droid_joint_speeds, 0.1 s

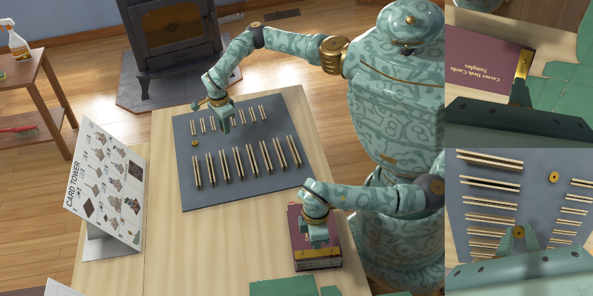R joints 90 90 -77 108 126 -111 -109, 406 -495 126, 0 -2 -100, -29 -96 2, 24. L joints 86 4 -64 60 109 -127 50, 602 35 98, 0 -2 -100, 71 71 -1, 0. Torso joints 249. Base. Camera 1254 543 1257, -46 -58 -67, -68 72 -16

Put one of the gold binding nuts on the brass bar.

[0.82, -0.48, -0.69, 0.30, 0.14, -0.14, 0.90, 1.00, -0.16, 0.31, 0.10, 0.68, 0.12, 0.32, 0.75, 1.00, -0.005, 0.000, 0.000, 0.00]
